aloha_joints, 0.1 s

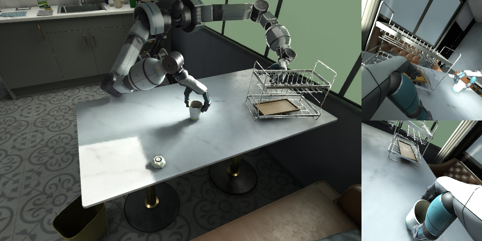R joints 70 50 -16 110 63 -84 0, 744 -323 832, 1 0 -100, 87 50 1, 60, tips 21 16 153, 30 96 155, 6 97 155. L joints 136 53 -126 84 15 45 136, 805 188 859, -34 -84 -42, -90 42 -12, 119, tips 21 13 152, 30 -127 154, 6 -131 155. Torso joints 277. Camera 1385 -940 1436, -61 49 -62, 62 78 1
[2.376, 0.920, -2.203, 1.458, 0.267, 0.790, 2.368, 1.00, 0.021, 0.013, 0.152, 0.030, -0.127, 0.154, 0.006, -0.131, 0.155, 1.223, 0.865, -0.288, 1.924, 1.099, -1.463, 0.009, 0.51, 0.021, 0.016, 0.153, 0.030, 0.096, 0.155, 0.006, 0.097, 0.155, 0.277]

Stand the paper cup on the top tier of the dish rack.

[2.375, 0.920, -2.203, 1.457, 0.268, 0.791, 2.368, 1.00, 0.021, 0.014, 0.151, 0.030, -0.130, 0.154, 0.005, -0.131, 0.155, 1.283, 0.853, -0.301, 1.921, 1.109, -1.509, 0.029, 0.38, 0.021, 0.020, 0.153, 0.030, 0.094, 0.155, 0.006, 0.096, 0.155, 0.277]
